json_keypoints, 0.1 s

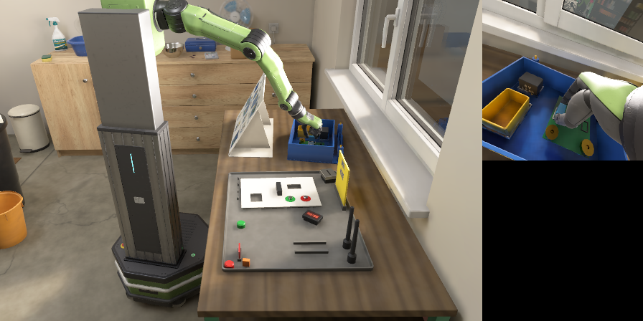R 146 -711 63, 26 0 -97, 0 -100 0, 12, tips 15 28 124, 15 64 125, 6 45 63, -10 43 55. Base. Camera -1429 -763 825, 85 20 -49, 22 -98 -2
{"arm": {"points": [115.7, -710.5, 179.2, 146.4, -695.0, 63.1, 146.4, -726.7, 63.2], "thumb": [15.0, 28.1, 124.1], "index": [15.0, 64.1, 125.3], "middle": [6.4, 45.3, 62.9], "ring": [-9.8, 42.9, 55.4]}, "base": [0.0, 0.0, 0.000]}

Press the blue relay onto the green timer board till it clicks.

{"arm": {"points": [114.2, -713.5, 177.6, 146.2, -701.8, 62.1, 146.4, -721.8, 61.8], "thumb": [16.3, 39.9, 121.1], "index": [17.3, 53.1, 122.3], "middle": [6.4, 45.5, 63.0], "ring": [-9.8, 42.1, 56.2]}}
